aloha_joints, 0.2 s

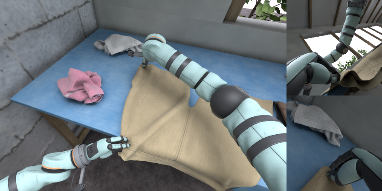R joints 82 29 -46 58 56 -79 85, 758 -109 828, 12 16 -98, 96 -29 7, 0, tips 15 37 102, 17 49 105, 2 48 105. L joints 33 52 -54 120 0 21 33, 386 2 808, 21 -86 -47, -11 45 -88, 0, tips 13 -35 106, 19 -44 106, 3 -42 106. Torso joints 143. Base. Head -9 34. Camera 218 -12 1246, 64 -12 -76, -14 -99 4
[0.583, 0.912, -0.937, 2.088, -0.002, 0.373, 0.568, 0.00, 0.013, -0.035, 0.106, 0.019, -0.044, 0.106, 0.003, -0.042, 0.106, 1.439, 0.503, -0.802, 1.013, 0.969, -1.375, 1.484, 0.00, 0.015, 0.037, 0.102, 0.017, 0.049, 0.105, 0.002, 0.048, 0.105, 0.143, 0.000, 0.000, 0.000, -0.149, 0.600]

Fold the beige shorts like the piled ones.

[0.584, 0.914, -0.937, 2.091, -0.001, 0.370, 0.570, 0.00, 0.019, -0.081, 0.076, 0.013, -0.011, 0.086, 0.005, -0.025, 0.096, 1.457, 0.511, -0.805, 1.017, 0.992, -1.394, 1.487, 0.00, 0.019, 0.070, 0.080, 0.016, 0.023, 0.091, 0.004, 0.035, 0.097, 0.141, 0.000, 0.000, 0.000, -0.148, 0.600]
